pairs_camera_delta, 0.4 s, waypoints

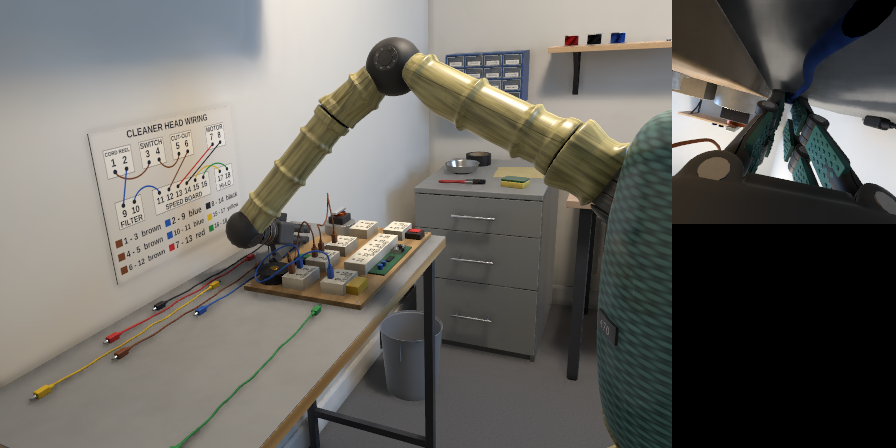R -92 26 1453, 49 6 87, -86 -11 50, 11. Camera 499, -6 -95 -31

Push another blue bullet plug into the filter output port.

position x=+1 y=-16 z=-3 rotation rx=-2.3 ry=-0.2 rz=+1.0 grip=-11
